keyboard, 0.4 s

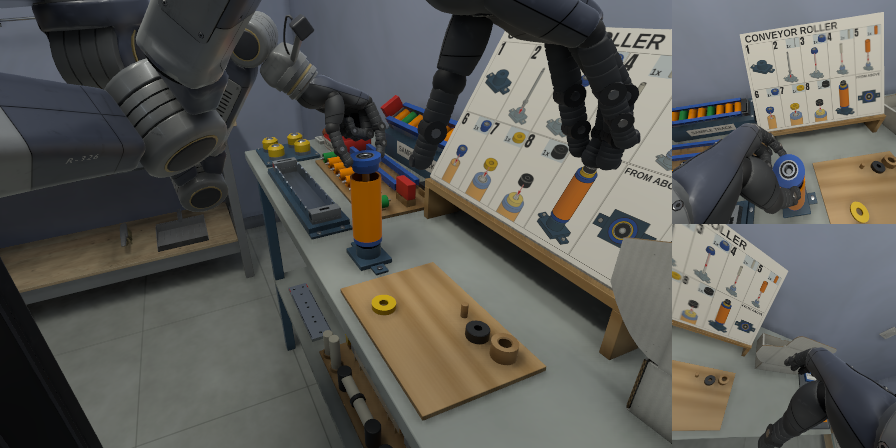R 115 105 292, 0 100 0, 100 0 -1, 96, tips 15 -12 123, 21 106 124, 4 106 125, -13 107 122, -28 104 102. L 30 218 629, 26 88 -40, -85 0 -53, 30, tips 14 -15 125, 15 -76 126, 6 -45 63, -10 -43 56, -22 -42 51. Base. Camera 412, -3 48 88, 100 7 0

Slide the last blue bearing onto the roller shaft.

L> a1 r11 z9 thumb 1 7 0 index 0 -8 0 middle 0 1 4 ring 0 1 3 little 0 1 2
